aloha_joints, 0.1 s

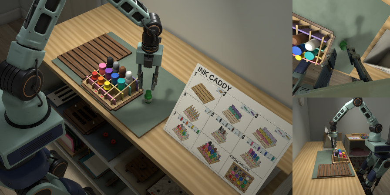R joints -16 37 -35 107 29 46 -76, 491 -97 911, -1 1 -100, 64 -77 -1, 36. Torso joints 370. Base. Camera -274 -828 1910, 51 48 -71, 72 -69 5
[-0.272, 0.641, -0.618, 1.874, 0.512, 0.797, -1.320, 0.26, 0.370, 0.000, 0.000, 0.000]

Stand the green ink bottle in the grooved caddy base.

[-0.252, 0.657, -0.606, 1.867, 0.523, 0.777, -1.337, 0.26, 0.370, 0.000, 0.000, 0.000]
